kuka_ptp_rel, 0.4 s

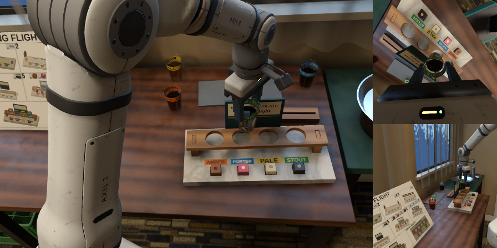R joints 9 21 109 0 50 -83, 538 -78 183, 0 0 -100, -96 28 0, 53. Torso joints 464. Base. Camera 31 -256 789, 52 37 -77, 47 -88 -10

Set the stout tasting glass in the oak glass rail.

PTP_REL {A1 6.90, A2 6.52, A3 -9.32, A4 -0.25, A5 2.87, A6 -1.92}
GRIP(43.5)
